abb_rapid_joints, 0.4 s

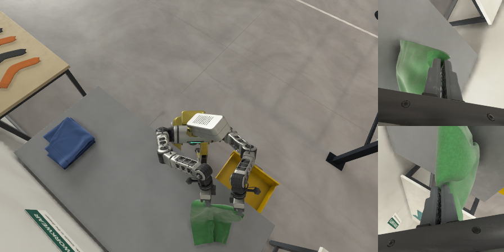R joints 135 -2 -81 41 95 -96 -32, 520 18 1162, 60 15 -79, -80 24 -56, 4. L joints 134 15 -89 48 83 -100 -77, 569 174 1157, 63 17 -76, 76 -33 56, 4. Torso joints 181. Base. Camera 578 -143 2217, -42 8 -91, 5 100 6
T_ROB_R: MoveAbsJ [135.3,-2.0,-80.9,40.7,95.1,-95.9,-31.9], vmax, fine, tool0;
T_ROB_R: g_MoveTo 3.5;
T_ROB_L: MoveAbsJ [134.0,14.9,-88.8,48.1,83.2,-100.1,-77.1], vmax, fine, tool0;
T_ROB_L: g_MoveTo 4.1;
Set_torso [180.5];
Set_base [0.0,0.0,0.0];

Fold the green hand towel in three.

T_ROB_R: MoveAbsJ [141.6,-0.5,-83.8,40.1,92.4,-94.5,-38.9], vmax, fine, tool0;
T_ROB_R: g_MoveTo 0.0;
T_ROB_L: MoveAbsJ [138.4,14.0,-84.7,48.3,82.0,-97.5,-70.0], vmax, fine, tool0;
T_ROB_L: g_MoveTo 0.0;
Set_base [0.0,-0.1,0.0];
